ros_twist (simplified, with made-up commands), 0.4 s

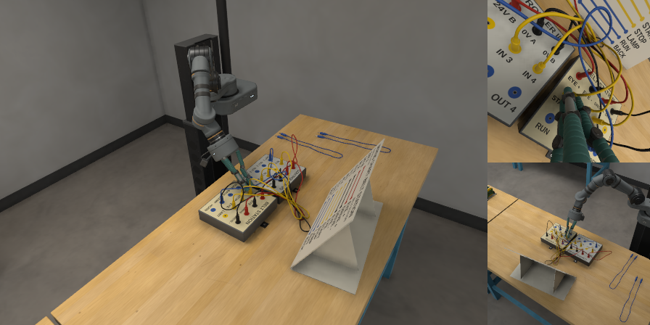R 549 -454 72, 60 2 -80, 80 2 60, 14. Base. Camera 1163 -1201 832, -53 64 -56, 79 61 -5

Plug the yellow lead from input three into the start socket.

twist: {linear: {x: 0.001, y: 0.002, z: 0.001}, angular: {x: 0.00, y: 0.00, z: 0.00}}
gripper: {position: 0.024}
cmd_vel: {linear: {x: 0.000, y: 0.000}, angular: {z: 0.000}}
